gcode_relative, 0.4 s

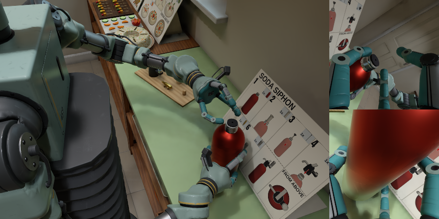R 548 3 100, 70 67 -25, 69 -72 0, 110, tips 0 -77 146, 47 30 148, -47 29 148. L 533 48 277, 35 -94 -3, 1 -3 100, 55, tips 0 36 147, 30 -18 147, -31 -18 147. Base. Camera 243 -505 850, 13 71 -69, 98 -18 0

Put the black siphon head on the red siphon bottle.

T1 G91 G1 X0.1 Y0.3 Z0.0 A0.0 B0.0 C0.0 S94.0
T2 G91 G1 X19.0 Y59.0 Z1.6 A17.5 B-1.2 C1.9 S65.0
